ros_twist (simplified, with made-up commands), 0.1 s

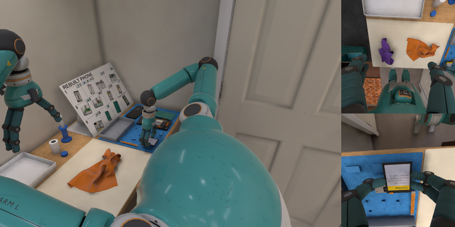R 331 -366 21, 0 0 -100, 0 100 0, 48, tips 0 -33 131, 12 32 131, -12 32 131. L 481 45 313, 0 0 -100, 0 -100 0, 126, tips 0 75 145, 12 -74 147, -12 -74 147. Base. Camera -37 379 664, 29 -81 -50, -94 -34 2

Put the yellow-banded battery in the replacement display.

right_twist: {linear: {x: 0.059, y: -0.247, z: 0.022}, angular: {x: 0.00, y: 0.00, z: 0.00}}
right_gripper: {position: 0.033}
right_thumb: {thumb_x: 0.000, thumb_y: 0.000, thumb_z: 0.000}
right_index: {index_x: 0.000, index_y: 0.000, index_z: 0.000}
right_middle: {middle_x: 0.000, middle_y: 0.000, middle_z: 0.000}
left_twist: {linear: {x: 0.000, y: 0.000, z: 0.000}, angular: {x: 0.00, y: 0.00, z: 0.00}}
left_gripper: {position: 0.126}
left_thumb: {thumb_x: 0.000, thumb_y: 0.000, thumb_z: 0.000}
left_index: {index_x: 0.000, index_y: 0.000, index_z: 0.000}
left_middle: {middle_x: 0.000, middle_y: 0.000, middle_z: 0.000}
cmd_vel: {linear: {x: 0.000, y: 0.000}, angular: {z: 0.00}}
